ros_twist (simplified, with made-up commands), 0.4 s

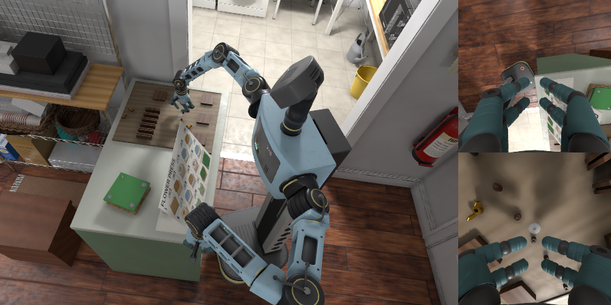R 299 -627 863, 0 0 -100, 62 -79 0, 18, tips 19 -17 109, 19 17 109, -19 17 109, -19 -17 109. L 386 214 1152, -1 0 -100, 87 -50 -1, 15, tips 18 15 131, 19 -16 131, -19 -15 131, -19 16 131. Base. Camera 466 504 2142, -22 -52 -83, -96 27 9

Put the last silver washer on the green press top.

right_twist: {linear: {x: -0.001, y: 0.000, z: -0.081}, angular: {x: 0.00, y: 0.00, z: 0.00}}
right_gripper: {position: 0.018}
right_thumb: {thumb_x: 0.000, thumb_y: 0.000, thumb_z: 0.000}
right_index: {index_x: 0.000, index_y: 0.000, index_z: 0.000}
right_middle: {middle_x: 0.000, middle_y: 0.000, middle_z: 0.000}
right_ring: {ring_x: 0.000, ring_y: 0.000, ring_z: 0.000}
left_twist: {linear: {x: 0.000, y: 0.000, z: 0.000}, angular: {x: 0.00, y: 0.00, z: 0.00}}
left_gripper: {position: 0.015}
left_thumb: {thumb_x: 0.000, thumb_y: 0.000, thumb_z: 0.000}
left_index: {index_x: 0.000, index_y: 0.000, index_z: 0.000}
left_middle: {middle_x: 0.000, middle_y: 0.000, middle_z: 0.000}
left_ring: {ring_x: 0.000, ring_y: 0.000, ring_z: 0.000}
cmd_vel: {linear: {x: 0.000, y: 0.000}, angular: {z: 0.000}}
